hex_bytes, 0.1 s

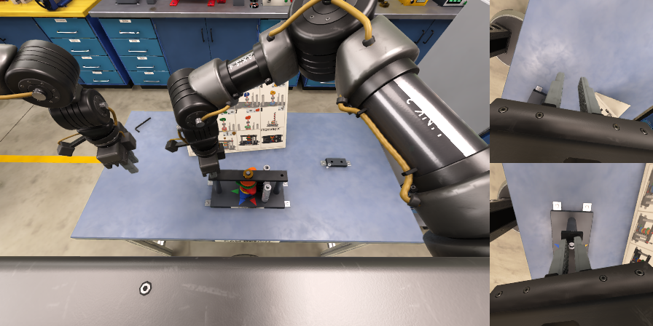R -100 509 294, 0 100 0, -25 0 97, 11. L -328 471 296, 0 100 0, -29 0 96, 25. Base. Head 0 57. Camera 1522, 0 84 54, 100 0 0

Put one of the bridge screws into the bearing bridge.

7FF800804800800800FEF800800800800800800C59800800800800800
